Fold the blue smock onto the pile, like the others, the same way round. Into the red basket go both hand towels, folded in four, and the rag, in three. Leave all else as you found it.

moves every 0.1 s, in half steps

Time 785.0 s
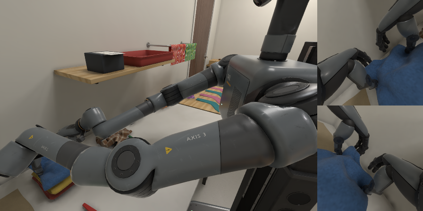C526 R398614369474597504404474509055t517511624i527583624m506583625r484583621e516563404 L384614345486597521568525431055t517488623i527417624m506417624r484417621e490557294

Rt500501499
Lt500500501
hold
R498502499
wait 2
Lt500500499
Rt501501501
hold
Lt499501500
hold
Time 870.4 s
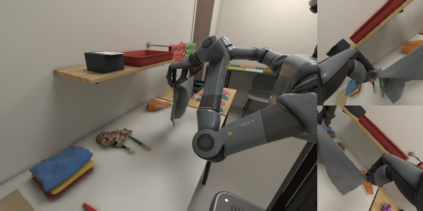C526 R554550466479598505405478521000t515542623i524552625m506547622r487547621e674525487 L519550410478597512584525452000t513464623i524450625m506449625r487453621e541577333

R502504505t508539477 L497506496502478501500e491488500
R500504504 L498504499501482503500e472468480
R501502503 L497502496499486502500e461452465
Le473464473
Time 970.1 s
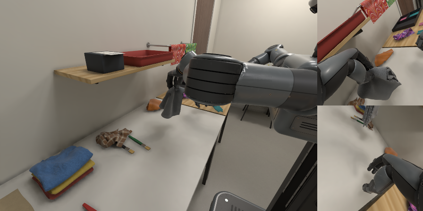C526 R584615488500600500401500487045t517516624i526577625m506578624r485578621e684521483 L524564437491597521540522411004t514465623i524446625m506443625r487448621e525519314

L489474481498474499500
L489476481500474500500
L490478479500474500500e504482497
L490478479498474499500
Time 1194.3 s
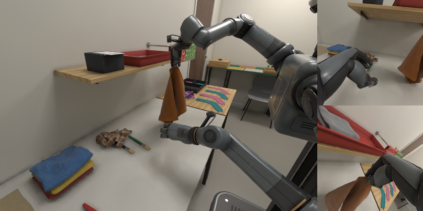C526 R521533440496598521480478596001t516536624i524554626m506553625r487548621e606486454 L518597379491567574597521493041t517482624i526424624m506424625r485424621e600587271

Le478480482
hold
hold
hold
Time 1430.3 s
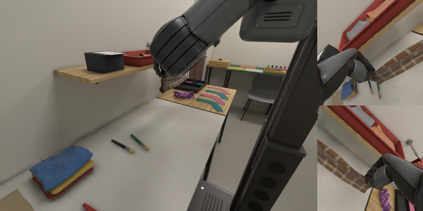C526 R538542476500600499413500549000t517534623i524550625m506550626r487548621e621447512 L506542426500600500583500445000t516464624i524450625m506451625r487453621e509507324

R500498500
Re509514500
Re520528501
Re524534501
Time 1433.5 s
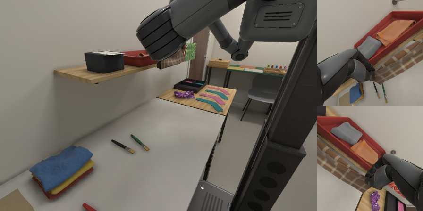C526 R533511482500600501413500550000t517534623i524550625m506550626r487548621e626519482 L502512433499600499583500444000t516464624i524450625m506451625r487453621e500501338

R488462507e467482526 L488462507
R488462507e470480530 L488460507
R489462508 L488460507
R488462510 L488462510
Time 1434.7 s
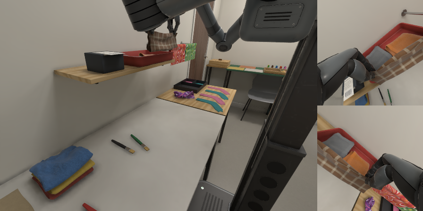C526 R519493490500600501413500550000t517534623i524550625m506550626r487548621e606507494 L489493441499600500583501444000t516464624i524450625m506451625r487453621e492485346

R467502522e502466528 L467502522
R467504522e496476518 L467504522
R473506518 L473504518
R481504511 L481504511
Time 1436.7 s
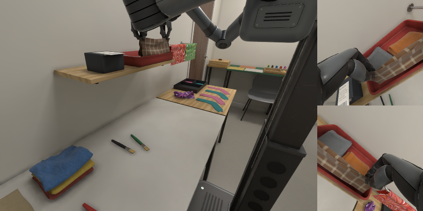C526 R509501497501600500413501550000t517534623i524550625m506550626r487548621e605503497 L478501448501600500583499444000t516464624i524450625m506451625r487453621e492485348

R483510512498500499500 L483512512499500497500
R483510512499500497500 L481512511
R481510511499500497500 L481510511498500499500
R481510511499500497500 L481510511499500497500
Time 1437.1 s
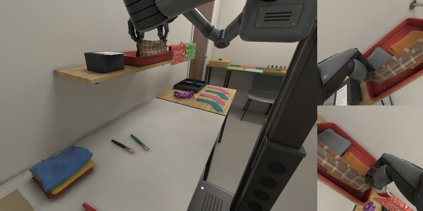C526 R505503500503600499413503550000t517534623i524550625m506550626r487548621e603502497 L474503450502600498583498444000t516464624i524450625m506451625r487453621e492485350

R481512511497500496500 L481510511497500496500
R483512512497500496500 L481510511497500496500
R483510512497500496500 L483512512497500496500
R483510512497500496500 L483512512497500496500
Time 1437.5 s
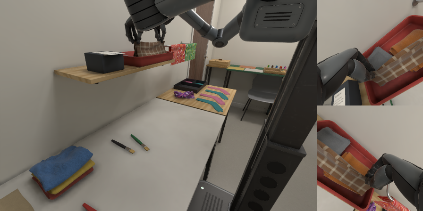C526 R501505502506600497413507550000t517534623i524550625m506550626r487548621e600501497 L470506453505600496583494444000t516464624i524450625m506451625r487453621e492484353

R483512512497500496500 L483510512497500496500
R481512511499500497500 L481512511497500496500
R481512511499500497500 L482514509497500496500
R483514512498500495500 L484512510498500495500
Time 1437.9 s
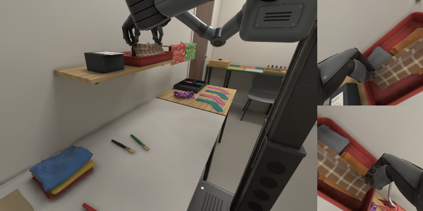C526 R498508504509600495414510549000t517534623i524550625m506550626r487548621e596500497 L466509455508599494583490445000t516464624i524450625m506451625r487453621e492484356

R483514512496500494500 L483512512498500495500
R484514510496500494500 L483514512497500496500
R484514510498500495500 L484516510496500496500
R486514511498500495500 L484514510496500494500
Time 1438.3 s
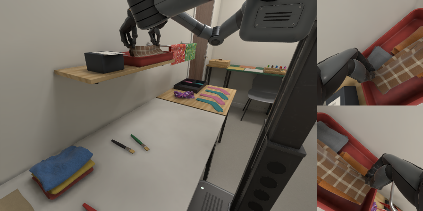C526 R494511507514599493414515549000t517534623i524549625m506550626r487548621e592498496 L463512458512599491582485445000t516464624i524450625m506451625r487453621e492483360

R486516511496500496500 L484514510496500494500
R484516510496500496500 L485516508496500494500
R484516510496500494500 L485518508496500494500
R486516511496500494500 L484516510496500496500
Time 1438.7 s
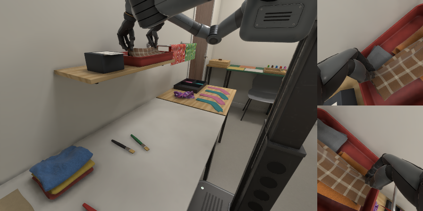C526 R491515509518598490415520548000t517534623i524549625m506550626r487548621e588496495 L459515459517598488581479445000t516464624i524450625m506450625r487453621e493482364

R487518509496500494500 L484516510496500496500
R487518509496500494500 L487516509496500494500
R489512508498500495500 L490514506
R493510505 L493510505499500497500
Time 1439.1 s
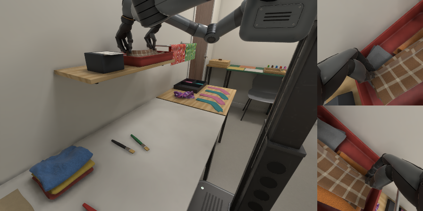C526 R488518511522597488416525548000t517534623i524549625m506550626r487548621e584494494 L457519461521597486580475446000t516464624i524450625m506450625r487453621e494481368

hold
R500500500500500500500
hold
hold
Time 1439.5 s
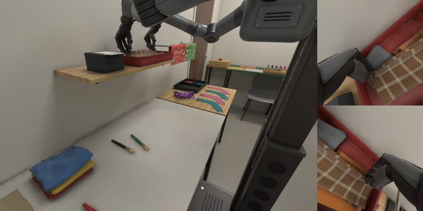C526 R488518511522597488416525548000t517534623i524549625m506550626r487548621e584494494 L457519462521597486580475446000t516464624i524450625m506450625r487453621e494481369

R497506501497500496500 L497504501497500496500
R494510504495500493500 L494506504495500493500
R491512505495500491500 L491508505495500493500
R491512505495500491500 L492508503495500493500
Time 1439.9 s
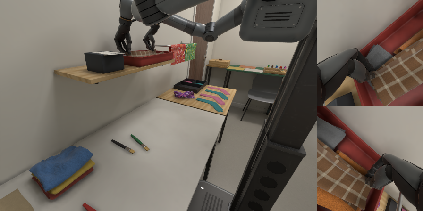C526 R487520511527595485417531547000t517534623i524549625m506550626r487548621e581493493 L455520462525595483579469447000t516464624i524450625m506450625r487453621e495480372

R494512504495500491500 L492506503495500493500
R496508504496500494500 L494506504495500493500
hold
R500500500501500498500
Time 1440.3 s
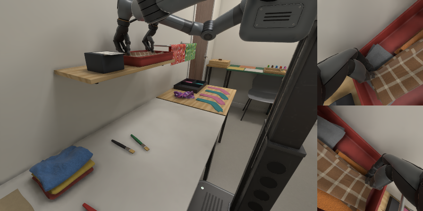C526 R486522512531594483419535546000t517534623i524549625m506550626r487548621e578491492 L454521463529594480578465448000t516464624i524450625m506450625r487453621e496478376

L501500498500500500500
R501500498500500500500
hold
R500500500
hold
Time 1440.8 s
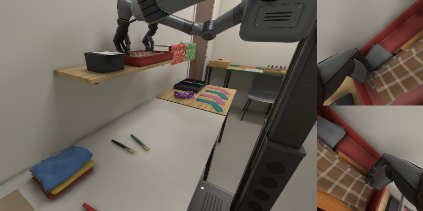C526 R486522512531594483419535546000t517534623i524549625m506550626r487548621e577491492 L455521463529594480578465448000t516464624i524450625m506450625r487453621e496478376

R499500502t503524491i499486494m500492496r500502500 Lt504474489i499515493m500506496r500498500
Rt501511496i500499499m500503498r499508500 L497498501t502489495i500501498m500496498r499492500
R497498501t500496499i501514500m500517500r498518500 L497498501502500501500t501505499i501487500m500484501r498482500
R495496502501500503500t500490500i501514499m500515499r499515500 L496498503t501512500i502483500m500487499r498481500
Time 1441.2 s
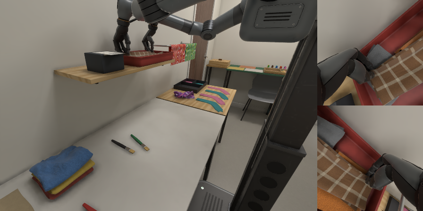C526 R485522512531594483419535546006t517535622i524556625m506560625r486560621e577490492 L454521463529594481578465448005t516464622i524443625m506441625r486441621e496478376

R494496504503500504500t500486501i502519499m500515499r499509499 L495498502501500503500t501515501i502482499m500484500
R496498504503500504500t500491501i501511500m500507499r499507500 L496496504503500504500t500510501i501490500m500492500r499493500
R496498503t500497500m500503500 L496496503t500503500i500497500m500496500
R497498501 L496498503r500499500
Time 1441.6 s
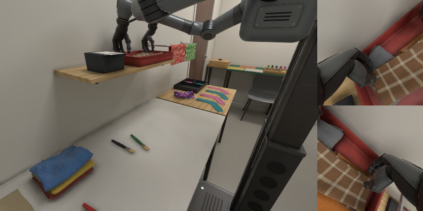C526 R484521513529594484418533547029t517524623i526570624m506569624r485569621e577490492 L453521463527594482579467448029t517476624i526430625m506431625r485431621e496478376

R497498501i500499500
Li500501500
hold
hold
R501488498503500504500 L501488498503500504500
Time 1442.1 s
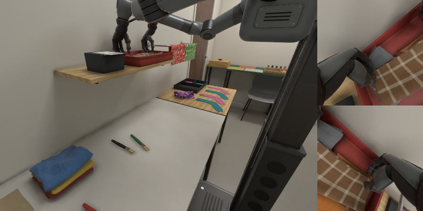C526 R484521513529594484418533547028t517524623i526569624m506569624r485569621e577490492 L453521464527594482578467447028t517475623i526431625m506431624r485431621e496478377

R504476497504500506500 L504474497504500506500e491494482
R506460496505500509500 L506462496506500510500e487492471
R509450495505500512500 L510452494507502512500
R514446494506496514500 L513450487509504513500
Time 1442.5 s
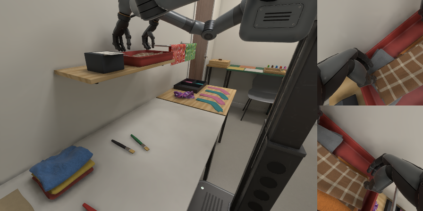C526 R485514513523597488416526548028t517524623i526569624m506569624r485569621e579490494 L453513463520597486580475446028t517475623i526431625m506431624r485431621e493477372

R520450492506492514500 L515452483510508512500
R526454493507492512500 L519458476510508512500
R533458492507492512500 L520460472508508511500
R539462493507492512500 L523466467508510511500
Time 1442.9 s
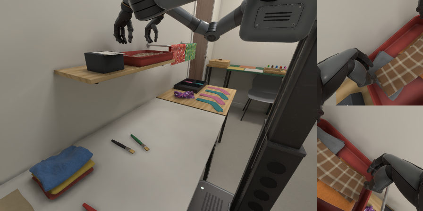C526 R490504511513599494411514544028t517524623i526569624m506569624r485569621e587492497 L457504459511599492579487440028t517475623i526431625m506431624r485431621e491478362

R542466492507490512500e549510518 L526468466508510511500
R546472489504490511500 L527472464506508510500
R550476489503490508500 L528476462504508506500
R550480489502492505500 L530482461503510504500
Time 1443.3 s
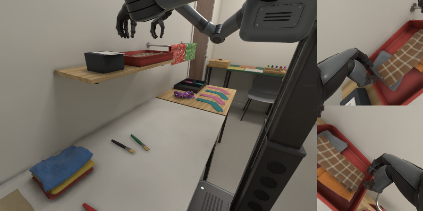C526 R499497509504600499408505538028t517524623i526569624m506569624r485569621e598495500 L462498451503600497575496434028t517475623i526431625m506431624r485431621e490480351

R547484490500492504500 L530484461504508502500
R548488488501492503500 L529488459504508502500
R548490488501492503500 L529490459503508504500
R541492489501494503500 L525494468501506503500
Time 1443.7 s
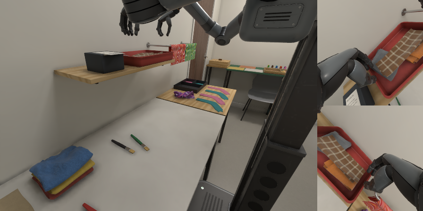C526 R510495507501600500405501532028t517524623i526569624m506569624r485569621e607498501 L469495443500600500571500429028t517475623i526431625m506431624r485431621e490481341

R530496493501496503500 L520496478502504501500
R517500497 L510500489e501496485
hold
hold
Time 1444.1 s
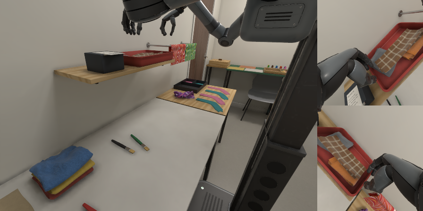C526 R514494506500600501405499531028t517524623i526569624m506569624r485569621e611499500 L472494439499600500570501428028t517475623i526431625m506431624r485431621e491481337

hold
hold
hold
hold
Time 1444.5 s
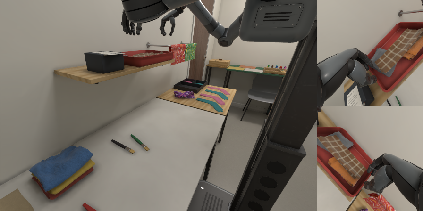C526 R514494506500600501405500531028t517524623i526569624m506569624r485569621e611499501 L471495440500600500570500428028t517475623i526431625m506431624r485431621e491481337

hold
hold
R500500500
hold
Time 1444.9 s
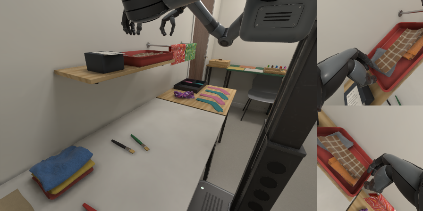C526 R514494506500600501405500531028t517524623i526569624m506569624r485569621e611499501 L471495440500600500570500428028t517475623i526431625m506431624r485431621e491481337

hold
R506498496t500494500i501507500m500507500r499507500 L505498494t500506500i501494500m500494500r499494500
R513498495t500488500i501512500m500512500r499512500 L509498487t500512500i501488500m500488500r499489500
R519496494t500483500i502517500m500517500r499516500 L510496480t500516500i502484500m500484500r499487500
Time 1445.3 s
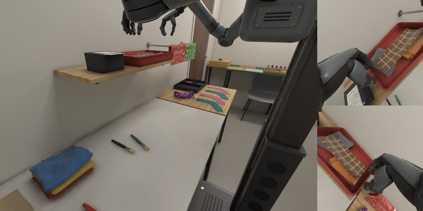C526 R515494506500600501405500531039t517519623i526575624m506575624r485575621e612500500 L472495438500600500570500428038t517480623i526426625m506425624r485425621e491481336

R524494492500502500500t500482500i502518500m500518500r499516500 L512494475500502500500t500518500i502483500m500483500r499484500
R526494493t500481500i502517500m500518500r498517500 L514494471t500518500i502483500m500483500r498482500
R526496493t500483500i501514501m500518500r498518500 L516494472t500518500i502483500m500482500r498482500
R526496493500502500500t500485499i501511500m500515500r499516499 L515494474t500516498i501485499m500484500r499486500
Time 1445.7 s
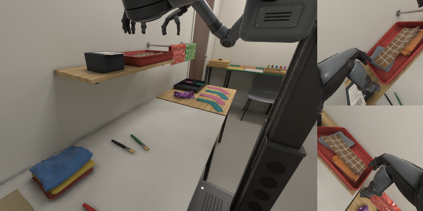C526 R520493504500600501405500532085t517496624i528597625m506598625r483597622e615501500 L475493433499600500569501428083t517503624i528403625m506404625r483404622e492481330

R526496493t500491498i501508499 L515496474498502499500i501491498r499491500
R526494493500502500500i501505499 L513494473m500495500r499494499
R526494493 L513494473
R524496492499502497500 L515496474
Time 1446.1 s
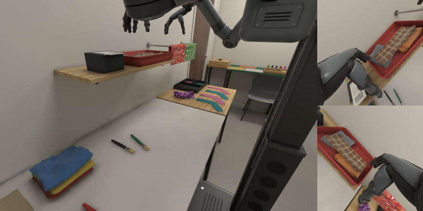C526 R526492503499600501406499533096t517488622i529605624m506607625r482607621e619502499 L478492427500600500568500427096t517512622i529397625m506393625r482394621e493481325

R524496492 L515494474500502500500r500499500
R524494492500502500500 L513494473
R526496493 L513494473
R521496493500502500500 L512496479
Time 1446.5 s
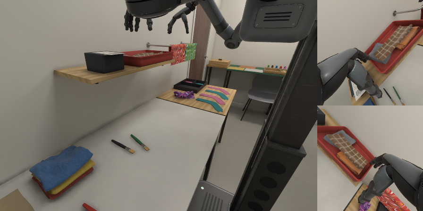C526 R531491501500600501406500534096t517487622i529606623m506607625r482607621e623503499 L481491421499600500568500426096t517513622i529397625m506393625r482393621e495481320

R515498496 L510498485
R507498499
hold
hold
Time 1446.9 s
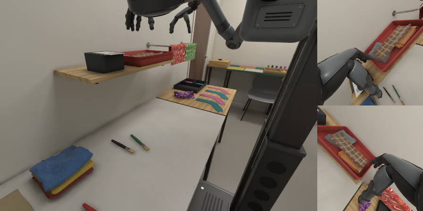C526 R533491500500600501406500535096t517487622i529606623m506607625r482607621e624503498 L482491419499600500568500426096t517513622i529397625m506393625r482393621e496480318

hold
hold
hold
hold
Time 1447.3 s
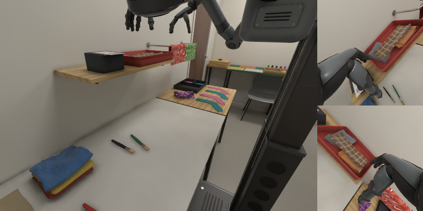C526 R533491500500600500406500535096t517487622i529606623m506607625r482607621e624503498 L482491419500600500568500426096t517513622i529397625m506393625r482393621e496480318

hold
hold
hold
hold
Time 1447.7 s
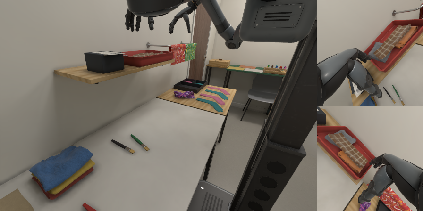C526 R533491500500600500406500535096t517487622i529606623m506607625r482607621e624503498 L482491420500600500568500426096t517513622i529397624m506393625r482393621e496480318

hold
hold
hold
hold
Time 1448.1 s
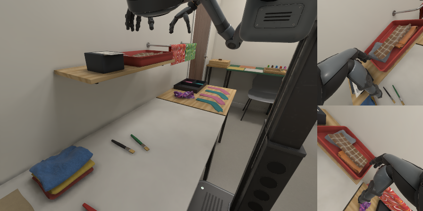C526 R533491500500600500406500535096t517487622i529606623m506607625r482607621e624503498 L482491420500600500568500426096t517513622i529397624m506393625r482393621e496480318

done
